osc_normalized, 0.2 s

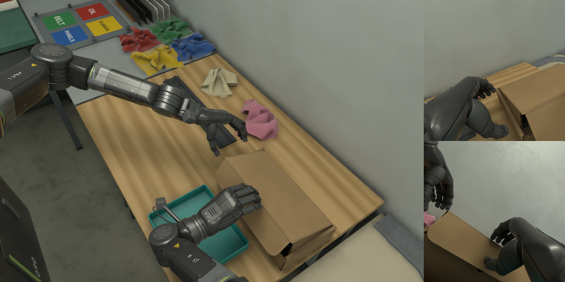R 500 -34 127, 80 -1 -60, 60 -1 80, 38, tips 15 20 124, 21 73 126, 4 74 125, -13 74 122, -28 76 109. L 577 138 125, 13 -47 -87, -98 9 -20, 75, tips 15 -2 124, 21 -92 125, 4 -92 125, -13 -92 122, -27 -93 108. Base. Camera 204 -342 841, 36 55 -76, 84 -54 0

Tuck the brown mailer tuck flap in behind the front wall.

[0.000, -0.002, 0.000, 0.000, 0.000, 0.000, 0.18, 0.000, 0.000, 0.000, 0.000, 0.000, 0.000, 0.000, 0.000, 0.000, 0.000, 0.000, 0.000, 0.000, 0.000, 0.000, 0.025, -0.036, -0.027, -0.007, 0.092, 0.040, -0.69, 0.000, 0.015, 0.000, 0.000, -0.010, 0.000, 0.000, -0.010, 0.000, 0.000, -0.010, 0.000, 0.001, -0.008, -0.003, 0.000, 0.000, 0.000]
